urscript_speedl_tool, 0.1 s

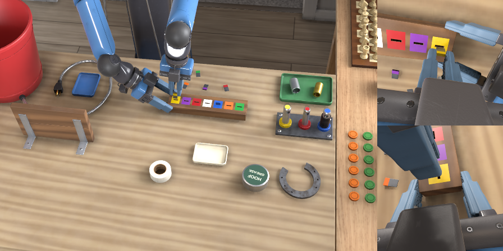R -130 1312 1138, 78 61 -15, -19 0 -98, 60. L -108 1271 1142, -10 99 -5, -98 -9 19, 13. Camera 1338, -4 79 62, 100 5 0

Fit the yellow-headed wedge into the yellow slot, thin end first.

speedl(in_tool([0.000, 0.000, 0.000, 0.00, 0.00, 0.00]), a=5) # right
rq_move(120) # right
speedl(in_tool([-0.003, -0.001, 0.014, -0.01, 0.04, -0.01]), a=5) # left
rq_move(245) # left
